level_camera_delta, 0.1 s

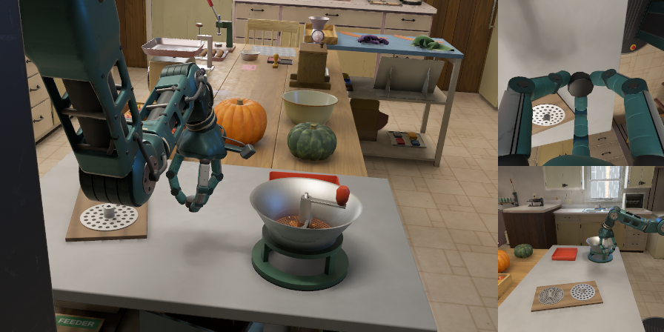R -85 482 935, -12 98 -12, -68 -17 -71, 28, tips 0 -24 152, 19 11 152, -18 10 152. Base. Camera 1430, 2 40 92, 100 -5 0

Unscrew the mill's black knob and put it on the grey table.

R450537495501498500485t500520490i474489486m524492487 B500500500
